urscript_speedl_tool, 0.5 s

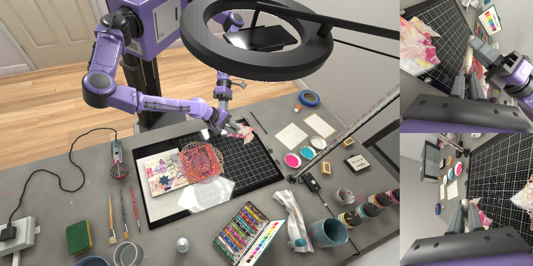R 193 693 497, 81 58 -3, -52 71 -47, 15. L 145 692 574, 0 56 -83, -53 -71 -47, 14. Camera 821, 5 83 56, 100 -6 0

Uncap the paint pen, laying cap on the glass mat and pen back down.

speedl(in_tool([0.021, 0.001, 0.015, 0.00, 0.00, 0.00]), a=5) # right
rq_move(255) # right
speedl(in_tool([-0.020, -0.001, -0.016, 0.00, 0.00, 0.00]), a=5) # left
rq_move(254) # left
